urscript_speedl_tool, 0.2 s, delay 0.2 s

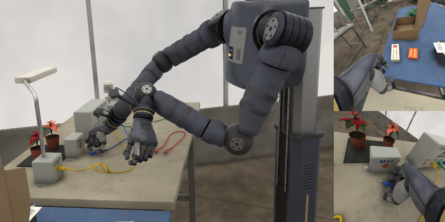R -317 564 1459, -22 95 -24, -73 0 68, 13, tips 17 28 106, 17 67 108, 6 43 74, -10 40 66, -22 39 60. L -130 437 1036, -40 90 -15, -36 0 93, 13, tips 17 -28 106, 17 -67 108, 7 -44 74, -10 -40 66, -21 -40 59. Base. Camera 571, -1 27 96, 100 4 0

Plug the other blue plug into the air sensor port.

speedl(in_tool([0.000, 0.000, 0.008, 0.00, 0.00, 0.00]), a=5) # right
rq_move(220) # right
set_thumb([0.000, 0.000, 0.000]) # right
set_index([0.000, 0.000, 0.000]) # right
set_middle([0.000, 0.000, 0.000]) # right
set_ring([0.000, 0.000, 0.000]) # right
set_little([0.000, 0.000, 0.000]) # right
speedl(in_tool([0.000, 0.000, 0.000, 0.00, 0.00, 0.00]), a=5) # left
rq_move(222) # left
set_thumb([0.000, 0.000, 0.000]) # left
set_index([0.000, 0.000, 0.000]) # left
set_middle([0.000, 0.000, 0.000]) # left
set_ring([0.000, 0.000, 0.000]) # left
set_little([0.000, 0.000, 0.000]) # left
set_base([0.000, 0.000, 0.00])
